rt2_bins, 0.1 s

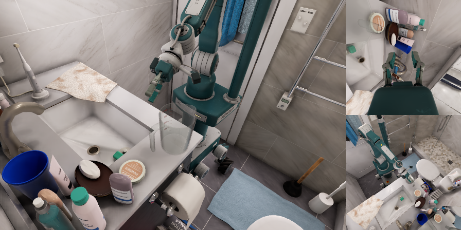R 484 142 388, 82 21 -53, 46 29 84, 36. Camera 766 471 710, -56 -49 -67, -69 72 6

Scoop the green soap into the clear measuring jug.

0 133 125 124 140 135 128 124
